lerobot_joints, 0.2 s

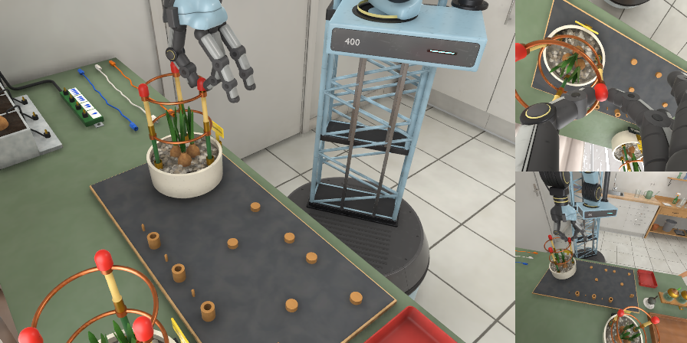R joints 52 18 17 121 -3 41 -114, 490 -312 291, 4 4 -100, 18 98 5, 11, tips 0 -18 175, 30 95 176, 0 16 178, -30 94 176. Torso joints 563. Camera 1207 55 684, -74 -26 -62, -32 95 -1
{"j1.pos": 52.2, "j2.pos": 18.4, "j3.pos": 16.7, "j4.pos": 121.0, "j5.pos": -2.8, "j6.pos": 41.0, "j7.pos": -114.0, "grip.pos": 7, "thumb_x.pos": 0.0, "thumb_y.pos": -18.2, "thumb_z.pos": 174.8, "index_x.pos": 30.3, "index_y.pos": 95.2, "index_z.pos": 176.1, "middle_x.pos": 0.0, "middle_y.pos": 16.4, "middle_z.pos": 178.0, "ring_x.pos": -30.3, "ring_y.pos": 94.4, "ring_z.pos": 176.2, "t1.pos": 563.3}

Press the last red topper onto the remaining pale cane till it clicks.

{"j1.pos": 51.9, "j2.pos": 19.4, "j3.pos": 16.4, "j4.pos": 121.6, "j5.pos": -3.2, "j6.pos": 39.4, "j7.pos": -113.7, "grip.pos": 0, "thumb_x.pos": 0.0, "thumb_y.pos": 20.9, "thumb_z.pos": 151.8, "index_x.pos": 30.3, "index_y.pos": 95.3, "index_z.pos": 176.0, "middle_x.pos": 0.0, "middle_y.pos": -42.6, "middle_z.pos": 131.0, "ring_x.pos": -30.3, "ring_y.pos": 94.3, "ring_z.pos": 176.2, "t1.pos": 563.2}
